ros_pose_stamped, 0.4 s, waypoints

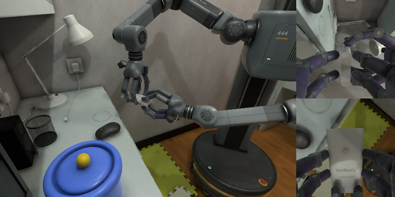R 424 -623 878, 0 0 -100, -99 14 0, 61, tips 22 -40 175, 22 41 175, -22 40 175, -22 -40 175. L 431 -568 867, -13 -99 0, 0 0 100, 24, tips 22 22 176, 22 -22 176, -22 -22 176, -22 22 176. Camera 1003 -376 1218, -83 -27 -49, -32 95 2
right_pose: {position: {x: 0.4242, y: -0.6234, z: 0.8777}, orientation: {x: -0.656, y: 0.755, z: 0.000, w: 0.002}}
right_gripper: {position: 0.0610}
right_thumb: {thumb_x: 0.0221, thumb_y: -0.0397, thumb_z: 0.1752}
right_index: {index_x: 0.0221, index_y: 0.0405, index_z: 0.1754}
right_middle: {middle_x: -0.0221, middle_y: 0.0404, middle_z: 0.1754}
right_ring: {ring_x: -0.0221, ring_y: -0.0399, ring_z: 0.1752}
left_pose: {position: {x: 0.4308, y: -0.5678, z: 0.8668}, orientation: {x: 0.706, y: -0.045, z: -0.046, w: 0.705}}
left_gripper: {position: 0.0244}
left_thumb: {thumb_x: 0.0221, thumb_y: 0.0215, thumb_z: 0.1761}
left_index: {index_x: 0.0221, index_y: -0.0221, index_z: 0.1760}
left_middle: {middle_x: -0.0221, middle_y: -0.0221, middle_z: 0.1760}
left_ring: {ring_x: -0.0221, ring_y: 0.0223, ring_z: 0.1760}

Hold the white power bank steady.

right_pose: {position: {x: 0.4240, y: -0.6233, z: 0.8785}, orientation: {x: -0.656, y: 0.755, z: 0.000, w: 0.002}}
right_gripper: {position: 0.0460}
right_thumb: {thumb_x: 0.0221, thumb_y: -0.0098, thumb_z: 0.1662}
right_index: {index_x: 0.0221, index_y: -0.0041, index_z: 0.1590}
right_middle: {middle_x: -0.0221, middle_y: -0.0039, middle_z: 0.1592}
right_ring: {ring_x: -0.0221, ring_y: 0.0038, ring_z: 0.1592}
left_pose: {position: {x: 0.4308, y: -0.5675, z: 0.8668}, orientation: {x: 0.706, y: -0.045, z: -0.046, w: 0.705}}
left_gripper: {position: 0.0101}
left_thumb: {thumb_x: 0.0221, thumb_y: 0.0136, thumb_z: 0.1761}
left_index: {index_x: 0.0221, index_y: -0.0145, index_z: 0.1761}
left_middle: {middle_x: -0.0221, middle_y: -0.0145, middle_z: 0.1761}
left_ring: {ring_x: -0.0221, ring_y: 0.0148, ring_z: 0.1760}
